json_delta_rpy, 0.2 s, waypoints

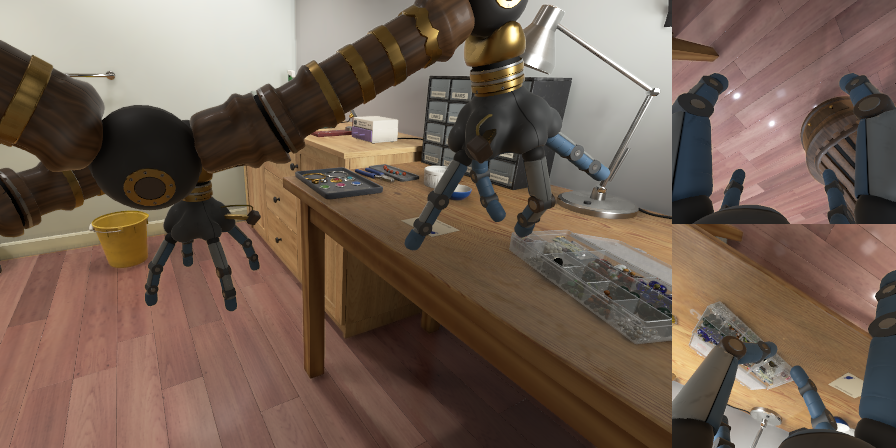R 860 -451 864, 26 -14 -96, 47 88 0, 35, tips 0 -27 179, 146 0 157, 0 27 179, -146 0 157. L 587 22 648, 0 0 -100, 0 -100 0, 195, tips 0 110 179, 110 0 179, 0 -110 179, -110 0 179. Camera 345 -670 1051, 60 70 -37, 76 -65 1

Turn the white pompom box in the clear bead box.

{"right": {"position": {"x": 1.0, "y": 0.0, "z": -0.2}, "rotation": {"roll": 0.0, "pitch": 0.1, "yaw": 0.0}, "thumb": {"thumb_x": 0.0, "thumb_y": 0.2, "thumb_z": 0.3}, "index": {"index_x": -0.5, "index_y": 0.0, "index_z": -0.4}, "middle": {"middle_x": 0.0, "middle_y": -0.4, "middle_z": 0.8}, "ring": {"ring_x": 0.5, "ring_y": 0.0, "ring_z": -0.4}}, "left": {"position": {"x": 0.0, "y": -0.1, "z": -45.0}, "rotation": {"roll": 0.0, "pitch": -0.1, "yaw": 0.0}}}
